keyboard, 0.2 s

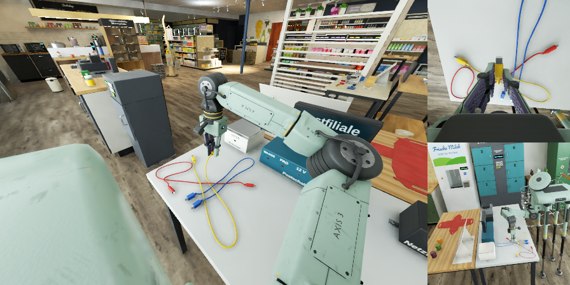R -1 361 450, 1 100 -1, 77 -1 -64, 15. Base. Camera 476, 0 58 82, 100 0 0

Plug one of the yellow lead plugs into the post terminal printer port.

> a13 f19 w24 q17 x15
